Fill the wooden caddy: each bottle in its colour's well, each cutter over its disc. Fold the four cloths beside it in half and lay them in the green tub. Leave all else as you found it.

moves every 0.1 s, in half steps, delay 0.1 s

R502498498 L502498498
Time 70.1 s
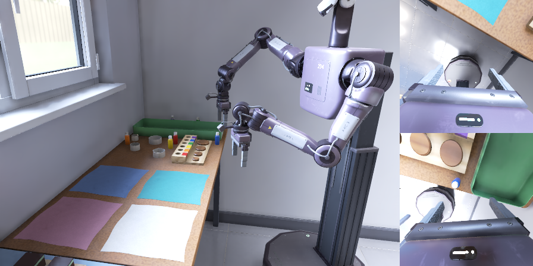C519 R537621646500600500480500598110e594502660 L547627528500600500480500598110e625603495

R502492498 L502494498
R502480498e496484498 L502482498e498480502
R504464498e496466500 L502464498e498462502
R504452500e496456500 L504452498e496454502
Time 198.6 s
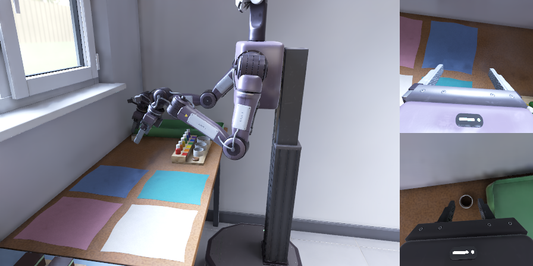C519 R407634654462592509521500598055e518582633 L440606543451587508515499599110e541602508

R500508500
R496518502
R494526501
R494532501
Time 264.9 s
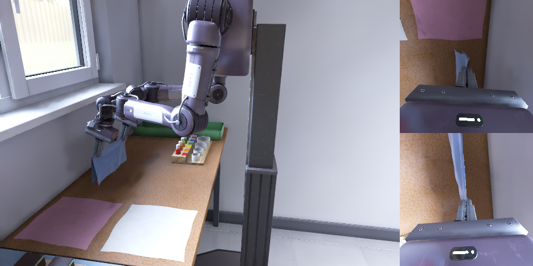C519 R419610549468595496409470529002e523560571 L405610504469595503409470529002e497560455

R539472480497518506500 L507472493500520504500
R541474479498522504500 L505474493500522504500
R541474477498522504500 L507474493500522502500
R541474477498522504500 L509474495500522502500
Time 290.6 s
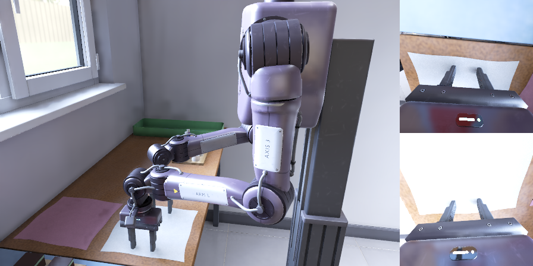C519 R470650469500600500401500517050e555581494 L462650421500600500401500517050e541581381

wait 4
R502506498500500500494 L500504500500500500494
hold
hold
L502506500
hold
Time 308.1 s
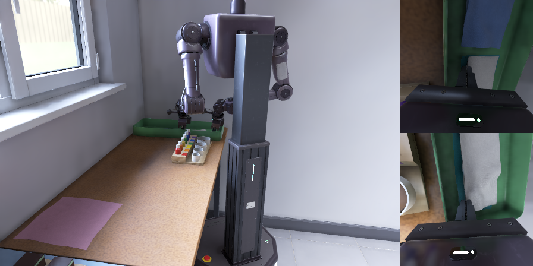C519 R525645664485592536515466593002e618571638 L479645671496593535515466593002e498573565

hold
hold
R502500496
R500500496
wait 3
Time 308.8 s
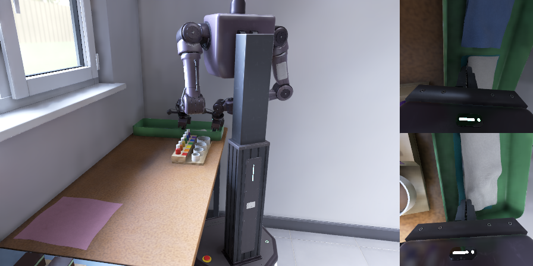C519 R525645664485592536515466593002e618571638 L479645672496593535515466593002e498573565

R502498498500500500518 L500498498500500500518
hold
hold
hold
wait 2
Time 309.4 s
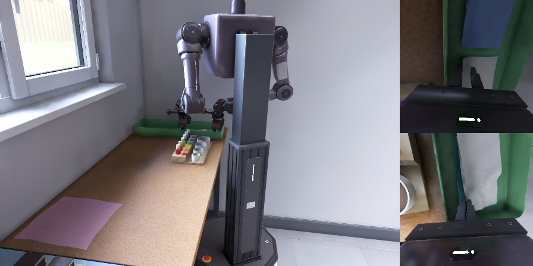C519 R525645664485592536515466593002e618571638 L479645672496594535515466593020e498573566

hold
hold
hold
hold
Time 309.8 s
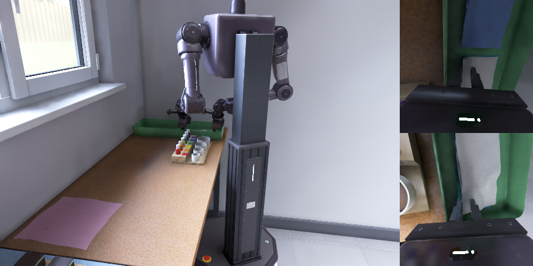C519 R525645664485592536515466593019e618571638 L479645672496594535515466593020e498573565

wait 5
R499484492 L499484494
R497468488 L497468488
R499450488 L499450488
R501438492 L501438490
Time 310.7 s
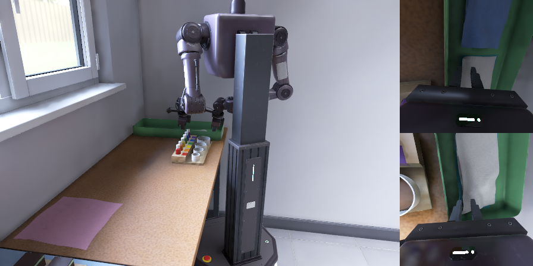C519 R525642662485592536515466593020e619570639 L478642670496593535515466593020e498573564

R500434502500498500500 L500434498
R499436510500496500500 L498436504500496500500
R500438518500492500500 L497438508500492500500
R499442526500490500500 L497442508500490500500
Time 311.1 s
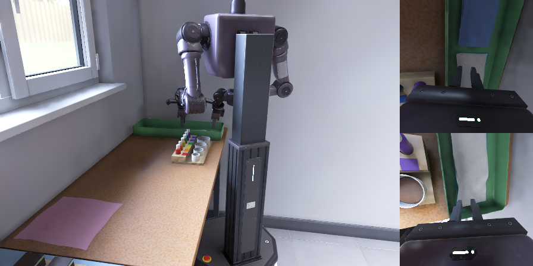C519 R525628663484592536514466593020e620568646 L478628670495593535514466593020e499572562

R499454522500490500500 L497454506500490500500
R498468514502492500500 L498468504500492500500
R499484506 L500482502
hold
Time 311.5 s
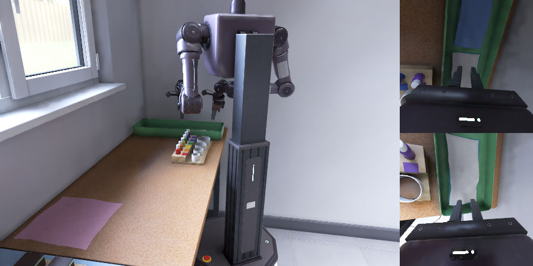C519 R525618667482592535507466594020e623567645 L477618672493593535507466594020e495573563

hold
hold
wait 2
L500500496
hold
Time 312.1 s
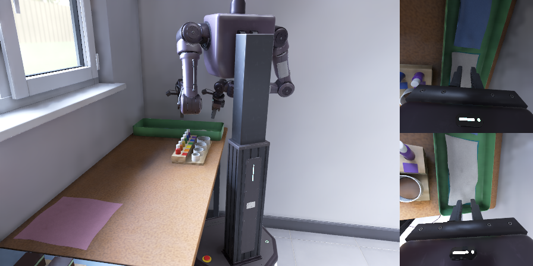C519 R524617668482592535507466594020e623567645 L477617672493593535507466594020e494573563

hold
hold
B498502503
B495505512
B491510524
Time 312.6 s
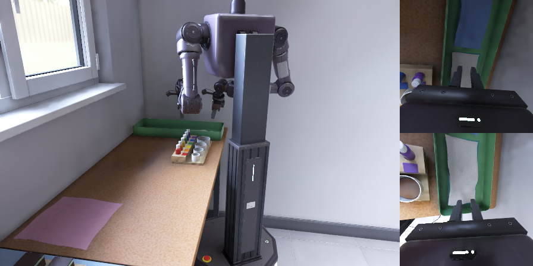C519 R524617668481592535507466594020e622567645 L477617671493594535507466594020e494573563

B487515536
B482519547
B478523557
B475526564
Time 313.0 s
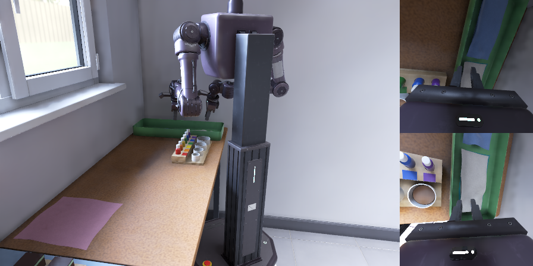C519 R512617657478592533497466594020e612567645 L465617656489594534497466594020e494573549

B473528569
B472529573
B471530575
B471529574
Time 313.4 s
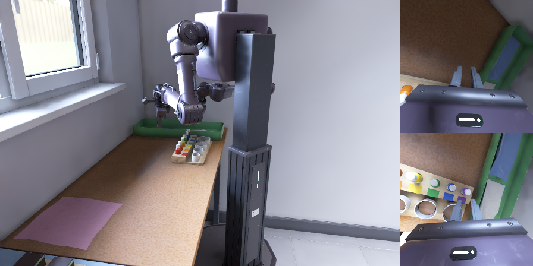C519 R491617631472592528477466591020e592567641 L446617620482593531477466591020e496573522

B472528572
B474526566
B477524559
B481520550
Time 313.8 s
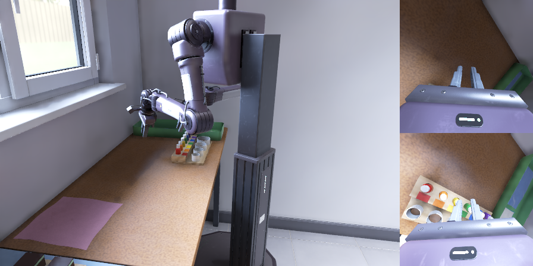C519 R476617600466592521458465584020e572567632 L434617579476593526458466584020e505573495

B486516540
B490511529
B494506516
B498503507
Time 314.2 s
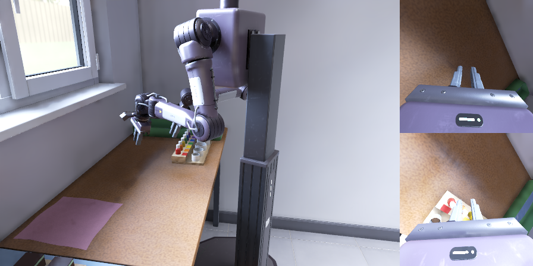C519 R471617581464592516447465578020e562567625 L431617555473593523447465578020e512573481

B500506509
B501512520
B500519534
L497500490500500500500 B500526546
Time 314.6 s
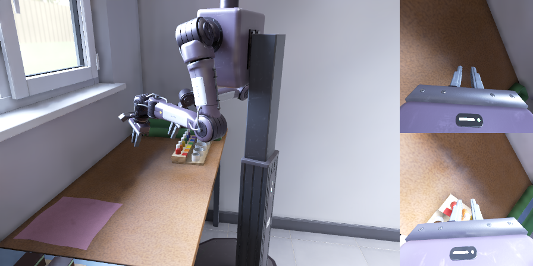C519 R468617577463592514445466576020e557567623 L430617550472594521445466576020e513573477

B499532555
B499537563
B498540569
B498542573
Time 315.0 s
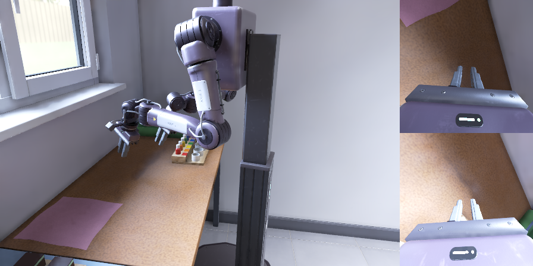C519 R455617551461592508433466566020e536567612 L422617518469594516433466566020e516573461

B498542575
B499542575
B499540571
B499538567
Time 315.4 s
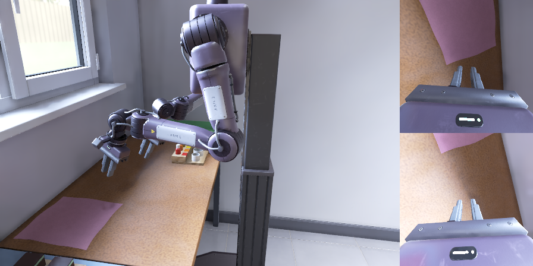C519 R446617514460592499420466549020e510567591 L421617473466594509420466549020e526573439

B498534560
R504498502 B499529551
B500524541
B500517530
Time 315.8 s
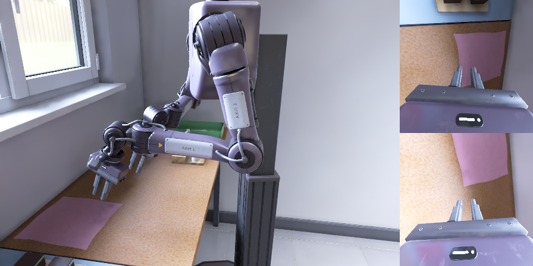C519 R445617482461592492412465533020e493567571 L428617437465594503412466533020e537573424

B500510518
hold
hold
B500500500
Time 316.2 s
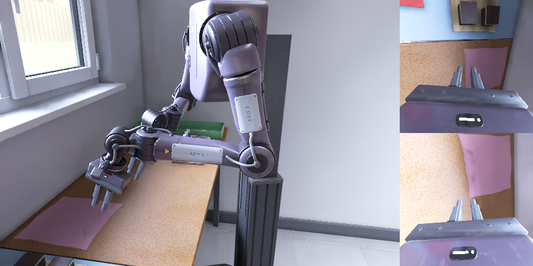C519 R445617471462592490410466527020e489567563 L432617426465594500410466527020e541573419

R502506500e500508496 L502506500e500508504
R502520496e500522498 L502520496e500522504
R502534496e502536498 L502536496e498536502
R502542500e502542498 L502542500e498542500
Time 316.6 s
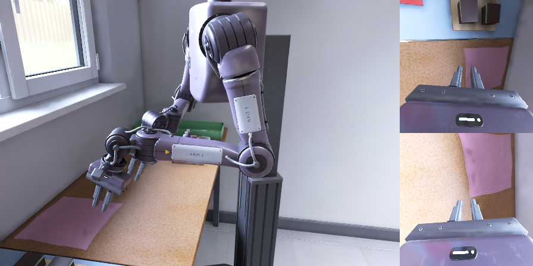C519 R445619472462592489410466527020e489569563 L431619427465594500410466527020e541575420

R502540502e502542498 L502540502e498542500
R502530502e500536500 L502528502e498536500
Re498518500 L502512500e498520500
Le498504500
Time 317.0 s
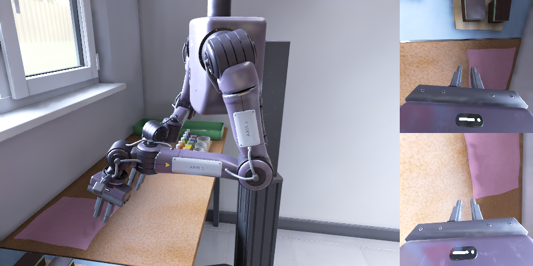C519 R445628472462592490410466527020e489578563 L432628427465594500410466527020e541584420

hold
hold
hold
R484504500500500496530 L486504502500500498530
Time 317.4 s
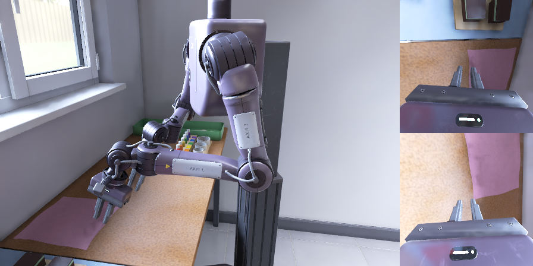C519 R445628472462592490410466527020e489578563 L432628426465594500410466527020e541584419

R465510504503500492500 L467508504501498494500
R447516508505500489500 L451512506499498490500
R432518510506500487500 L441518509499498488500
R428520512504498484500 L435518508500498486500
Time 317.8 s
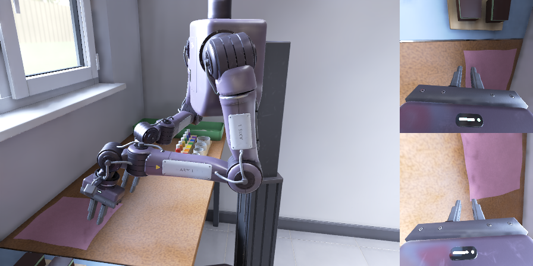C519 R438630472467594491408470526033e498583556 L425630427469595500408470526020e532586420

R428518512504498486500 L435518508500498486500
R430518512506498487500 L437516509501496488500
R430516512506498487500 L439516509501496488500
R428518512506498487500 L437518509502496486500
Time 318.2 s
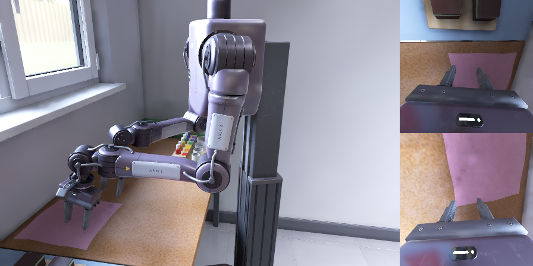C519 R422635475478598495405480524050e500586538 L410635429479598499405480524050e512586422

R430522510506498485500 L439522507500496486500
R439532509504496482500 L447534508500496484500
R449542508504496482500 L457542507502496482500
R463536506504496484500 L469536504502496484500
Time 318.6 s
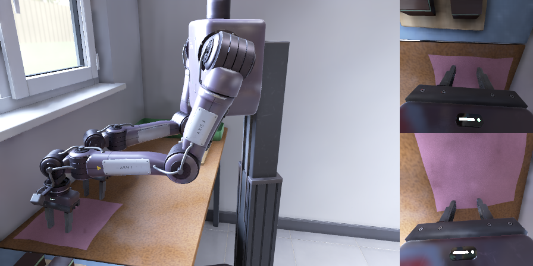C519 R406641477491600498403492521050e489584525 L396641430491600499403492521050e492580425

R475524503501498490500 L481524504499498490500
R490510503500500496500 L496512502500498496500
L502502500
hold
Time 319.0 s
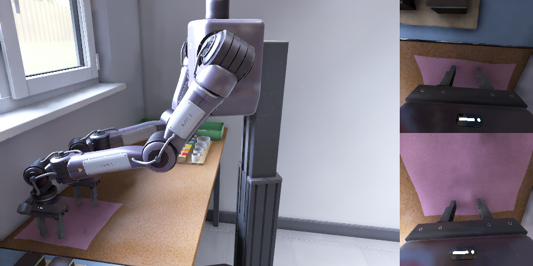C519 R400648477500600500402500519050e480581519 L391647431500600500402500519050e480573427

hold
hold
hold
R500500502
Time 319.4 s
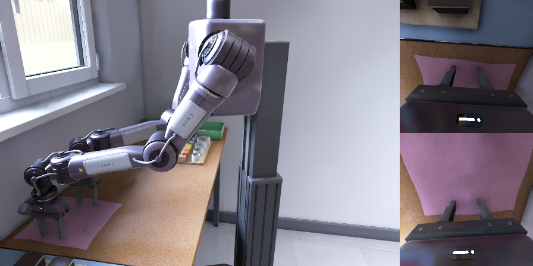C519 R400647477500600500402500519050e480581519 L391647431500600501402500519050e480573427

R500498502 L502496500
hold
L502498500
hold
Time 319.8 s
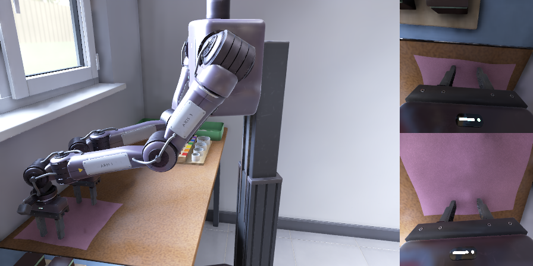C519 R400647478500600500402500519050e480580519 L391647431500600501402500519050e480573427

hold
R501504506 L503502506
R503508510 L503508510
R503510512 L503510512
R503510512 L501508512
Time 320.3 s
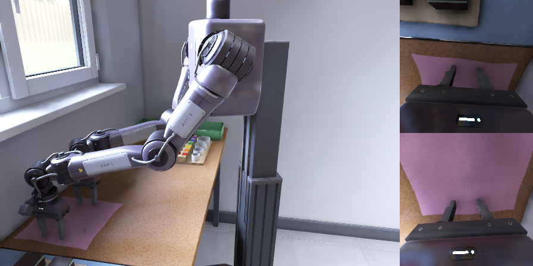C519 R400649479500600500402500519050e480581519 L391649432500600501402500519050e479573427

L501504508
R502500504
hold
L504498500
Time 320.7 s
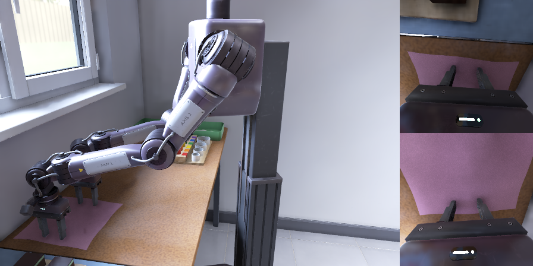C519 R400650480500600500402500519050e481581520 L390650434500600500402500519050e479572428

R502500500
R502502500 L504502500
R502504500 L502506500
L504508500
L504510500
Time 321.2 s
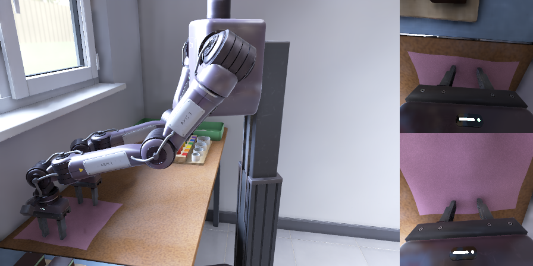C519 R400650480500600500402500519050e480581520 L391650434500600500402500519050e478572428

R502506500 L504508500
L504508500500500500500
hold
hold
L504506500
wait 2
R502506502500500500494 L504506500500500500494
hold
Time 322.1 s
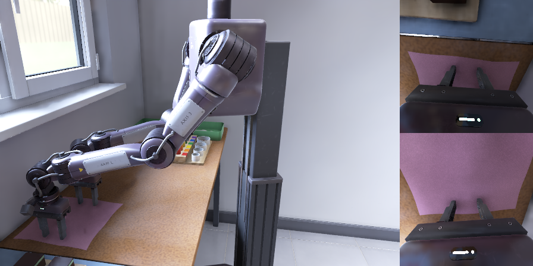C519 R400650480500600500402500519050e480581520 L391650434500600500402500519050e478571428

hold
L504508500502500500494
R502504500
R502504500500500500494 L502506500500500500494
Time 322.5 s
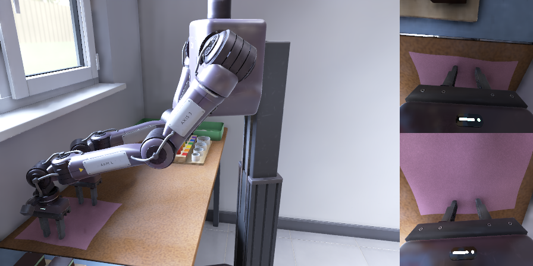C519 R400650480500600500402500519045e480581520 L391650434500600500402500519041e478571428

R502506500
R502506502500500500494 L502506500500500500494
hold
R502506502500500500494 L504506500500500500494
